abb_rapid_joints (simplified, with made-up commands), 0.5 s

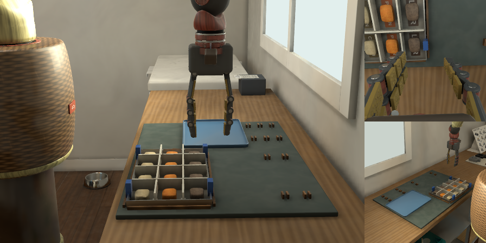R joints 27 32 37 74 -1 38 -119, 592 -287 186, -1 -1 -100, 100 4 -1, 60. Torso joints 423. Camera 583 -1283 487, -5 96 -28, 100 5 -2
MoveAbsJ [27.0,31.7,36.5,74.1,-0.7,37.5,-119.0], v10, fine, tool0;
g_MoveTo 60.1;
Set_torso [423.0];

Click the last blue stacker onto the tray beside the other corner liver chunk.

Stop;
